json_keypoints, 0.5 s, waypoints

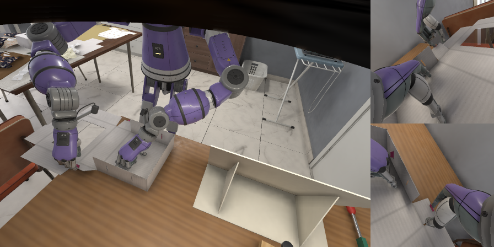R 556 -120 57, -19 -17 -97, 92 32 -24, 18, tips 15 26 125, 14 75 126, 6 43 74, -10 40 66. L 485 36 10, -3 -11 -99, -84 54 -4, 76, tips 13 19 119, 16 -101 125, 6 -43 74, -10 -40 66. Base. Camera 874 281 607, -75 -10 -66, -21 97 10
{"right": {"points": [579.7, -98.8, 172.8, 539.0, -125.6, 61.6, 573.7, -113.4, 52.4], "thumb": [14.7, 26.2, 124.6], "index": [13.6, 74.7, 126.3], "middle": [6.4, 43.4, 74.2], "ring": [-9.9, 40.2, 66.3]}, "left": {"points": [488.9, 50.1, 129.6, 444.7, 62.1, 8.8, 525.7, 10.7, 12.2], "thumb": [12.7, 19.1, 118.9], "index": [16.0, -100.6, 125.3], "middle": [6.4, -43.0, 74.1], "ring": [-9.7, -40.1, 66.2]}, "base": [0.0, 0.0, 0.000]}

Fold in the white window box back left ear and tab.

{"right": {"points": [526.8, -94.7, 162.0, 492.9, -118.3, 48.2, 522.4, -107.7, 41.7], "thumb": [15.4, 26.6, 124.8], "index": [15.9, 62.8, 124.6], "middle": [6.3, 43.4, 74.2], "ring": [-9.9, 40.2, 66.4]}, "left": {"points": [489.3, 50.7, 118.4, 447.7, 61.0, -0.9, 516.7, 17.5, -0.8], "thumb": [14.5, 16.0, 120.0], "index": [16.1, -91.2, 126.8], "middle": [6.4, -43.1, 73.4], "ring": [-9.7, -39.7, 66.2]}, "base": [-0.2, 0.1, 0.000]}
